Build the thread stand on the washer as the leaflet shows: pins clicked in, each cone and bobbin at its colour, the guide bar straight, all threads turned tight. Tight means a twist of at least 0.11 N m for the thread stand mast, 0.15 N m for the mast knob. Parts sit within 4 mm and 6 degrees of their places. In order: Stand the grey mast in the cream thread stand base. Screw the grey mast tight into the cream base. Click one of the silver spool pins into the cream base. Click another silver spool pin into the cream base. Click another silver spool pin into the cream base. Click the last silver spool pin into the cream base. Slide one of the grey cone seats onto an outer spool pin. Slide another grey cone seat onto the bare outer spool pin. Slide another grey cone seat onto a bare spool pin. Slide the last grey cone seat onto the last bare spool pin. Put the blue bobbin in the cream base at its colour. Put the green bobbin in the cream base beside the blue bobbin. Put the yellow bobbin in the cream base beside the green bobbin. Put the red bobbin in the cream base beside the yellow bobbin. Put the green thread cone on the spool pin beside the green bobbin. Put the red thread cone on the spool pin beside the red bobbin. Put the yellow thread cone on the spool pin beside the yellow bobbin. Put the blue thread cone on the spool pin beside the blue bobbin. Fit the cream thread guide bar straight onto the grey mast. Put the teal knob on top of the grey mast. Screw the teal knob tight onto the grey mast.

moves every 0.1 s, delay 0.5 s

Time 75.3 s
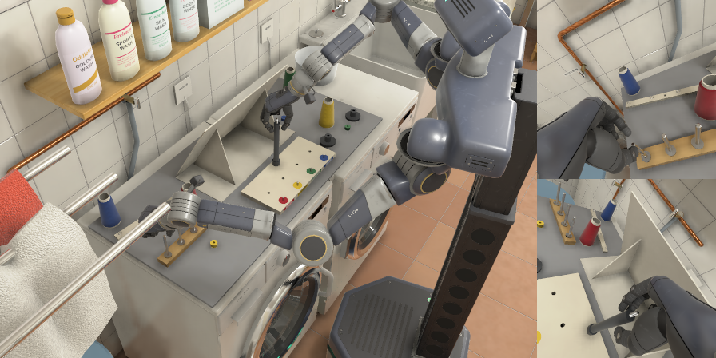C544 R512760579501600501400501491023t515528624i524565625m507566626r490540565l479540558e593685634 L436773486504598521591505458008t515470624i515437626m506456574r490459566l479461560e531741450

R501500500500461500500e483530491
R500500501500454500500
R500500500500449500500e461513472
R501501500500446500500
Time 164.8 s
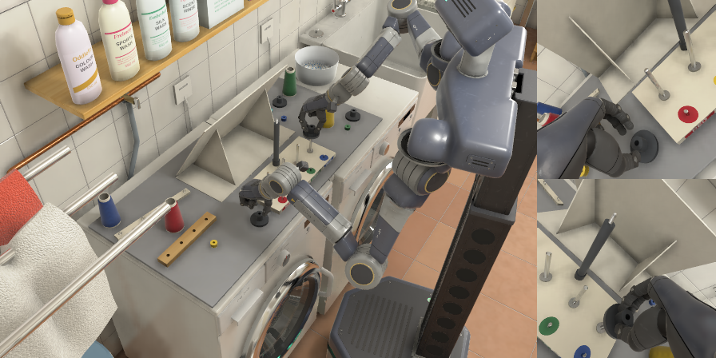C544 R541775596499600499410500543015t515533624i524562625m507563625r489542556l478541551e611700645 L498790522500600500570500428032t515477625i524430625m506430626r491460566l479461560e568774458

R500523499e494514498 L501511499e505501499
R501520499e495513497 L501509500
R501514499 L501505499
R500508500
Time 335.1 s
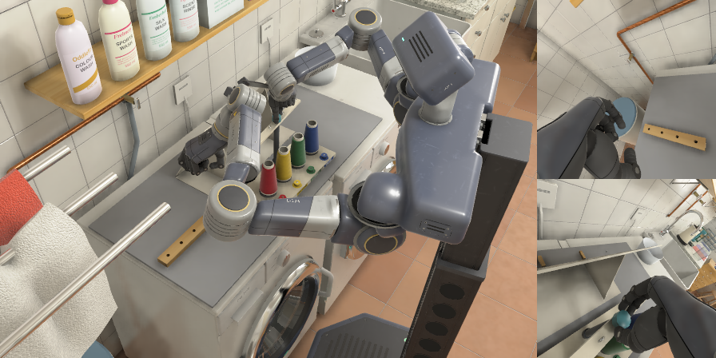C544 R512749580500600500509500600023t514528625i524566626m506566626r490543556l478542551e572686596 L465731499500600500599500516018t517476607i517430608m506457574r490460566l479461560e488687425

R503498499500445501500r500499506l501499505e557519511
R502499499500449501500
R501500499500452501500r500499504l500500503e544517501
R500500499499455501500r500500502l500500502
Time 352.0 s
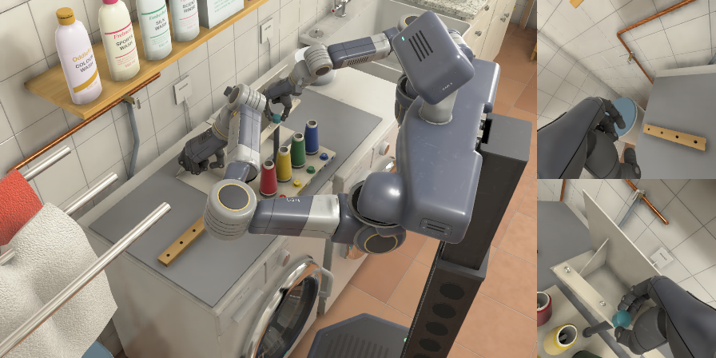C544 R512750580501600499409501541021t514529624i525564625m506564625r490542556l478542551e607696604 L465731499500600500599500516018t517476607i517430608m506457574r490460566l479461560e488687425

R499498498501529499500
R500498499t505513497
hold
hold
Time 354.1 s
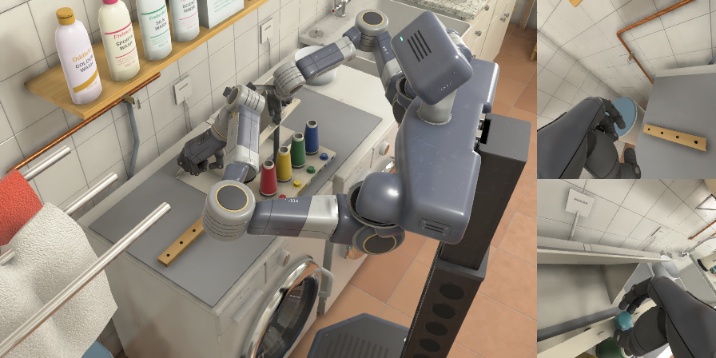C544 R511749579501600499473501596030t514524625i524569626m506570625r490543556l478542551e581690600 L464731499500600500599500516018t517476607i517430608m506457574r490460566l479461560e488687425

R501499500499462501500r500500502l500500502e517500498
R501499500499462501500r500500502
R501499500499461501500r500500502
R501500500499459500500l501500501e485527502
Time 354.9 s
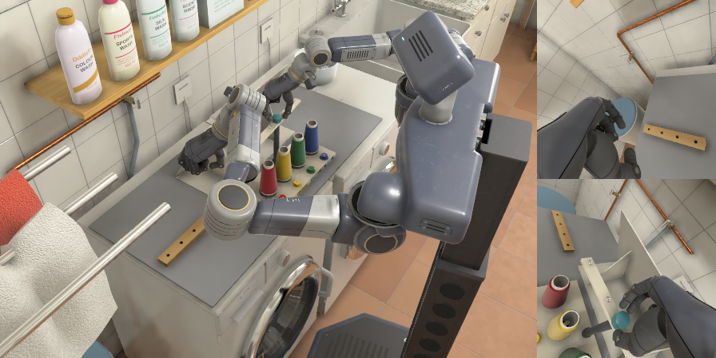C544 R512749580501600500401501488032t515523624i524571626m506570625r490541564l478540558e613700603 L465731499500600500599500516018t517476607i517430608m506457574r490460566l479461560e488687425

R500498499500443501500e442493493
R500499498501443500500e442483489
R500498498501458500500
R500497499501482500500e479491494
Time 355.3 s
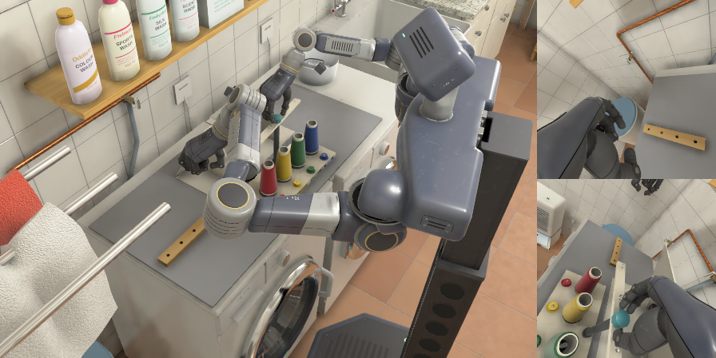C544 R512749580501600499431500428032t515523625i524571626m506570625r490540566l479540559e603711604 L465731499500600500599500516018t517476607i517430608m506457574r490460566l479461560e487686425

R502498500501496499500
hold
Rt500501500i500497500m500499500
R500502499501501500500t500510500i500489500m500491500
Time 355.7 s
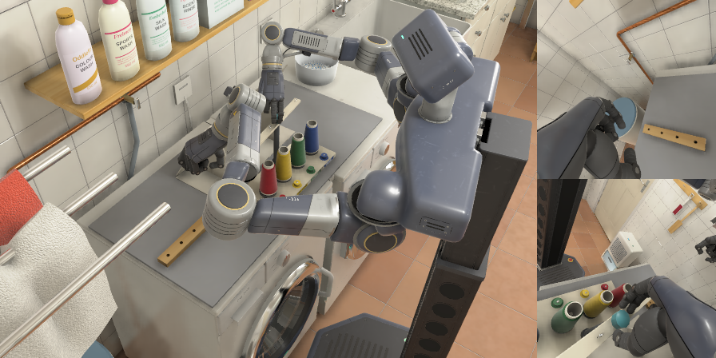C544 R512749580500600499510499401032t515523624i524571626m506570625r490540566l479539560e580708601 L465731499500600500599500516018t517476607i517430608m506457574r490460566l479461560e488687425

R501504499501502500500t500504499i500497499m500498499
R502503499500502500500t501511497i499495498m500495498r500501498l500501498
Rt502517495i498492497m500493497r500500497l501500497
Rt503521493i498489497m500491497l501500497
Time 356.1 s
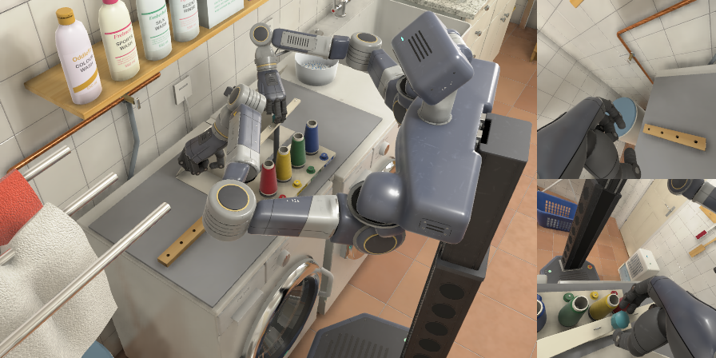C544 R512749580501600499526499404032t515523625i524571626m506570625r490540566l479539560e576706600 L465731499500600500599500516018t517476607i517430608m506457574r490460566l479461560e488687425

Rr500500497l501500497
Rt503520494i499489497m499490497r500500497
Rl500500498
Rr499500497l500500498
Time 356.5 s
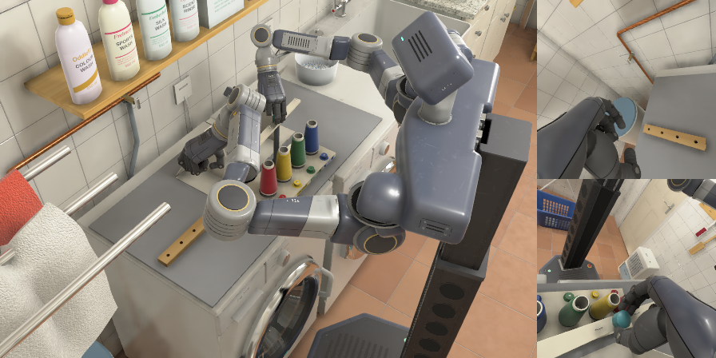C544 R512750580501600500524499403023t514528624i524566625m506566625r490540565l479539559e576707600 L465731499500600500599500516018t517476607i517430608m506457574r490460566l479461560e488687425

hold
R502500500501516500500t503521493r500501497l500501498
R502501500501539500500e536505510
R502501499500553500500
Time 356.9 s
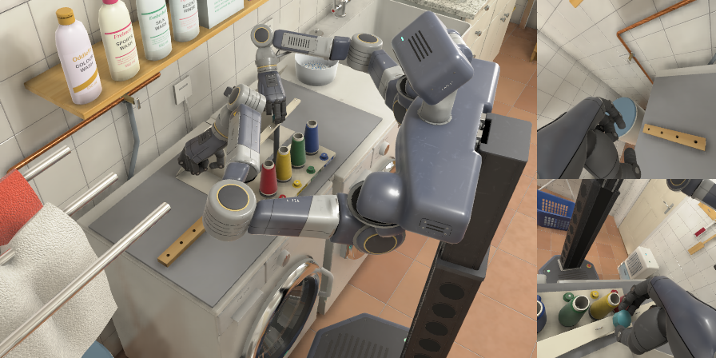C544 R512750580501600499524499403020t514530624i524565625m506565624r491540561l479539555e576707600 L465731499500600500599500516018t517476607i517430608m506457574r490460566l479461560e488687425

R502500500500557500500r499501499l500501499e555503507
R502500500500556501500
R502500499500554501500e547489500
R501500499500550500500r500502499l500501499e537475498
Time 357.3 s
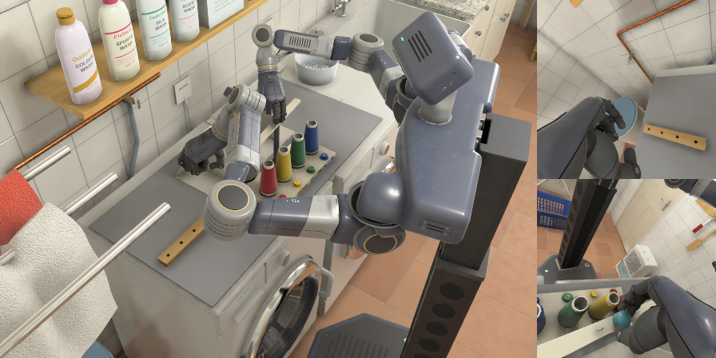C544 R512750580501600500515500401020t514530624i524564625m505565625r490540558l479540553e579708601 L465731499500600500599500516018t517476607i517430608m506457574r490460566l479461560e488687425

R501500499500544500500e524464496
R501500499500540501500
R501500499500539500500
R501500498500537500500e495479497
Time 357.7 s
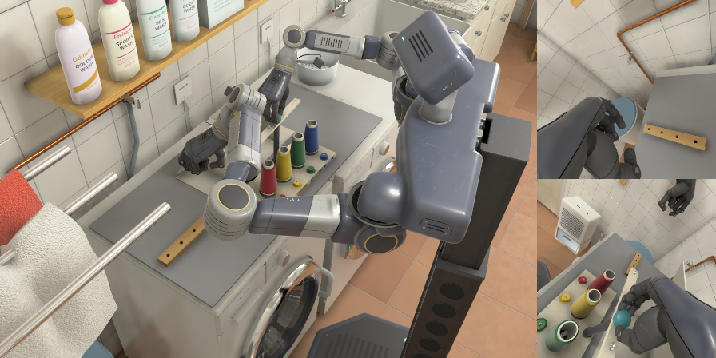C544 R512750580501600500438500422020t514530624i524565625m505565625r490541557l478541552e602708604 L465731499500600500599500516018t517476607i517430608m506457574r490460566l479461560e488687425

R501500498501535500500e489506503
R501501499501538500500e480524507
R501501499500544500500e466529507
R500500499500550499500
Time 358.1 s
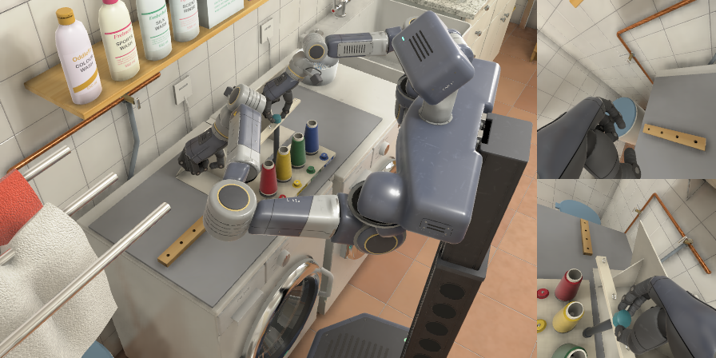C544 R512750580500600499402500479020t514530624i525565625m505565625r490543556l478542551e613694603 L465731499500600500599500516018t517476607i517430608m506457574r490460566l479461560e488687425

R500501499500554499500
R500501499501557499500e435486490
R500500499501557498500e437472482
R501500499501553498500e446472478
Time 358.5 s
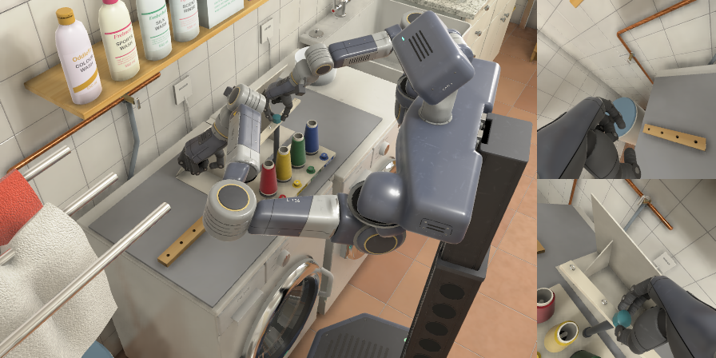C544 R512750580500600500406500535020t514530624i525565625m505565625r490543556l478542551e609694603 L465731499500600500599500516018t517476607i517430608m506457574r490460566l479461560e488687425

R501500499501533499500
R501500500500512499500
R502500500
hold
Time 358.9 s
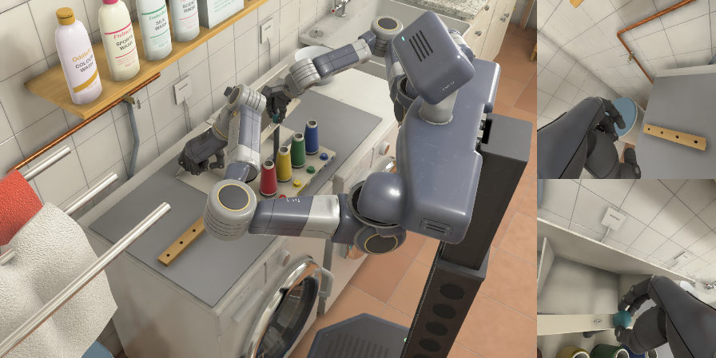C544 R512750580499600499461501592020t515530624i525564625m505565625r490543556l478542551e586694602 L465731499500600500599500516018t517476607i517430608m506457574r490460566l479461560e488687426

Rt502516495i498492497m501493497
R501500500500498500500t501505499i499497499m500498499
R501500500500497500500t500499500i500501500m500501500
Rt500498500i500502500m499502500
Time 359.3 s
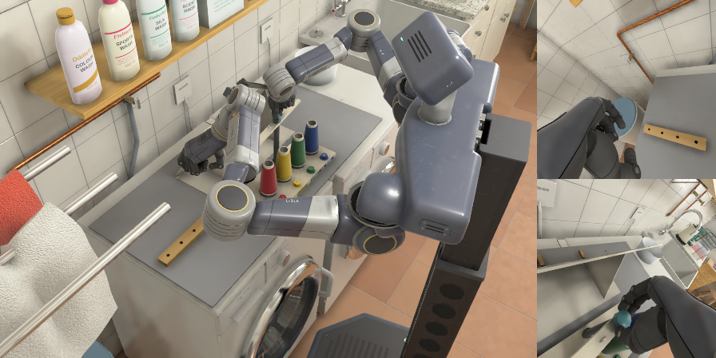C544 R512750580500600500511500599020t514530624i524564625m505565625r490543556l478542551e572688596 L464731499500600500599500516018t517476607i517430608m506457574r490460566l479461560e488687425

R501500499t500498500i500503500m500503500
Rt500497500i500504500m500504500
R501499499500496500500m500502500
R501498499500478501500t500498500m500501500r500499502l500499501e519506509
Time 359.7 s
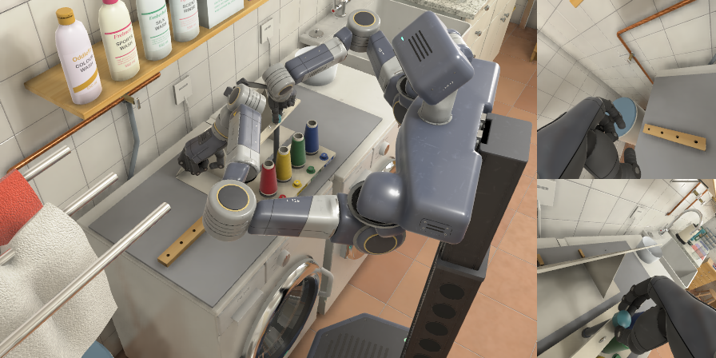C544 R512750580501600500510500599021t515529624i524565625m506565625r490543556l478542551e572688596 L465731499500600500599500516018t517476607i517430608m506457574r490460566l479461560e488687425

R502496499500458501500r500498504l500498504e539513516
R503497499500450500500t500499500m501501500r500499503l501497504e549515516
R503498500500449501500r500499506l501499505
R502499500500449501500
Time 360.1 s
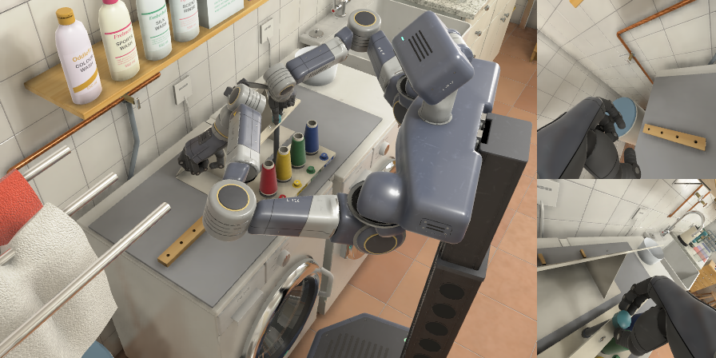C544 R512750580501600500509500600027t515526624i524568625m505568625r490543556l478542551e572688597 L465731499500600500599500516018t517476607i517430608m506457574r490460566l479461560e488687425

R501499499500450501500i499500500r500499505l500500503
R500499499500454501500r500500502e539514499
R500499500499459501500r500500502l500500502e530496497
R501499500499462500500e518494497
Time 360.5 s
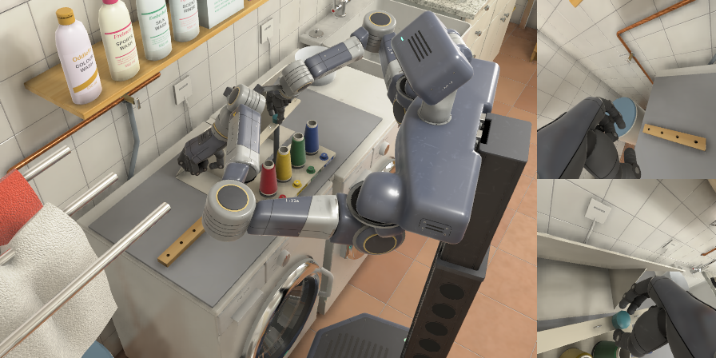C544 R512749579501600500457501590031t514524624i524570625m506570625r490541559l478540554e587692602 L465731499500600500599500516018t517476607i517430608m506457574r490460566l479461560e488687425

R501498500500462501500
R500499499499462501500
R501500500499460500500
R500500500500455500500e479522503
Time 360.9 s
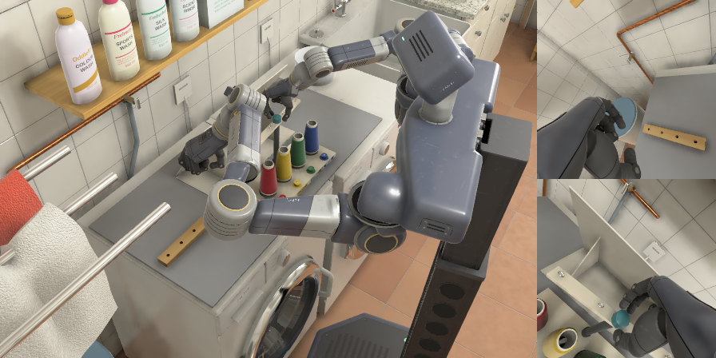C544 R512749580501600500407500537031t514524624i524570625m506570625r490540565l478539558e608698604 L465731499500600500599500516018t517476607i517430608m506457574r490460566l479461560e488687425

R500499500500452501500
R500498499500450501500
R500499499501448500500e451502499
R500500499501448500500
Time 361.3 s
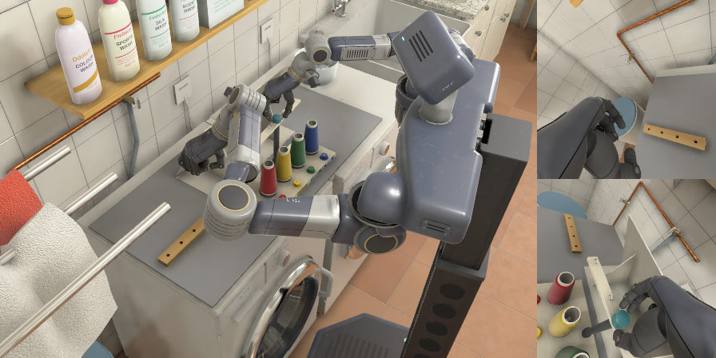C544 R512749580500600500402500479031t514524624i523570625m506570625r490540566l478539559e613702603 L465731499500600500599500516018t517476607i517430608m506457574r490460566l479461560e488687425

R500499499501456500500e454494493
R501499498501476499500
hold
hold
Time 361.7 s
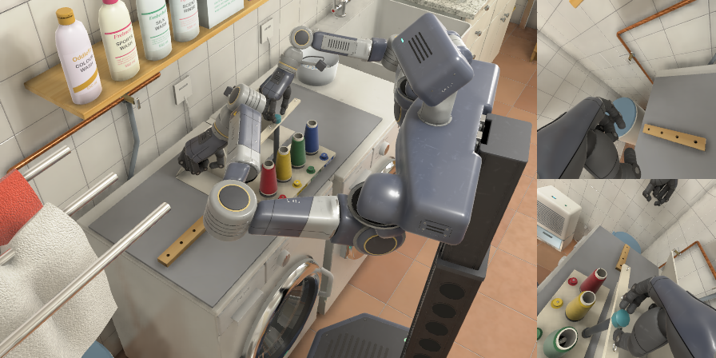C544 R512749580500600499440499420031t514524624i523570625m506570625r490540566l478539559e601711604 L465731499500600500599500516018t517476607i517430608m506457574r490460566l479461560e488688425

hold
hold
R499502499500502500500t501502500i500498500m500498500
R499504498500503500500t501510500i500490500m500490500
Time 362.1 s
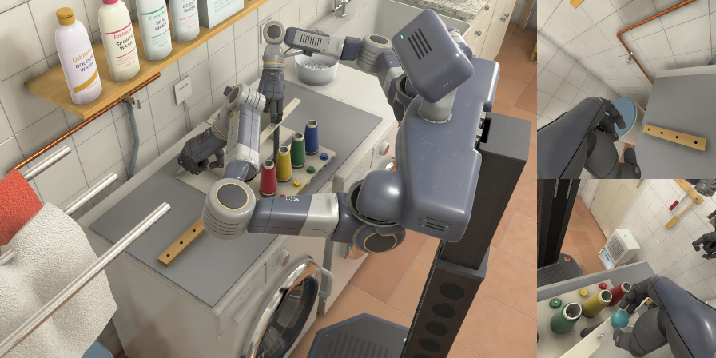C544 R512749580500600499496499400031t514524624i523570625m506570625r490540566l478539559e584709602 L464731499500600500599500516018t517476607i517430608m506457574r490460566l479461560e488686425

Rt500511500i500489500m500489500
R501500499t500501500i500500499m500501500l501500500
Rt501509497i499499498m500499498r500500498l501500498
Rt502518493i499494497m499495496r500500497
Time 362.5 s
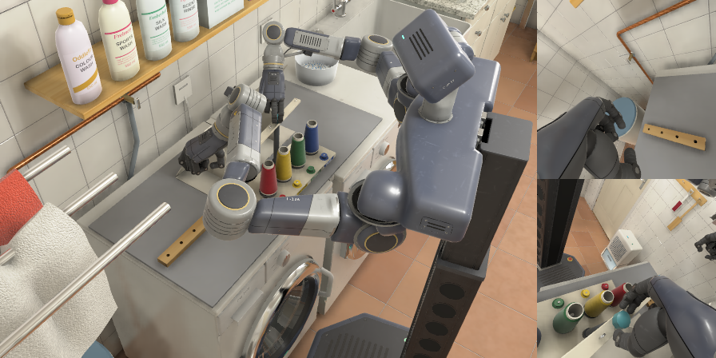C544 R512749580500600500497500400031t514524624i523570625m506570625r490540566l478539559e584709602 L465731499500600500599500516018t517476607i517430608m506457574r490460566l479461560e488687425

Rt502520493i499491497m499492496r500500497l501500497
Rt502520493i498488497m500490496r500500497
Rt502519494i498488497m500490497r500500497l500500498
R501498498500504501500r500500497l500500498
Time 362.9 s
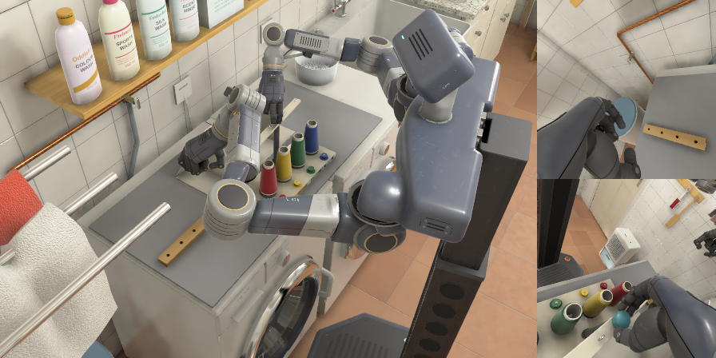C544 R512750580500600500494500400023t515527625i524565626m506565626r490540566l478539559e584710602 L465731499500600500599500516018t517476607i517430608m506457574r490460566l479461560e488687425

R501499499500521500500r500500497l500500498e519500504
R501499499500539500500
R502499499501548500500r500501497l500501498
R501499498500549501500e543498501
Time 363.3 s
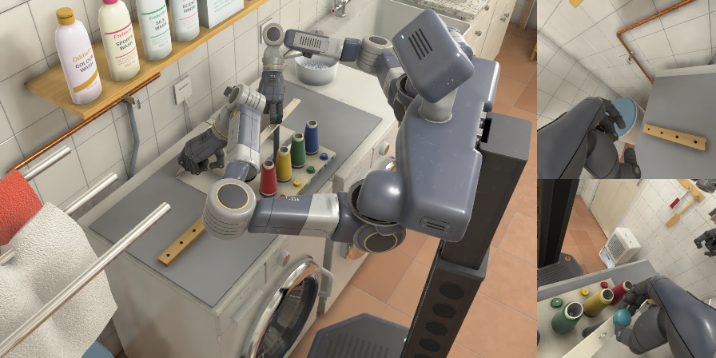C544 R512750580500600500494500400020t515531623i524566625m506565624r490540563l479539556e584710602 L465731499500600500599500516018t517476607i517430608m506457574r490460566l479461560e488687425

R501499498500549501500
R501499498500548500500r499501499l500501499e532476499
R500499498500544500500e520463498
R500499498500539501500
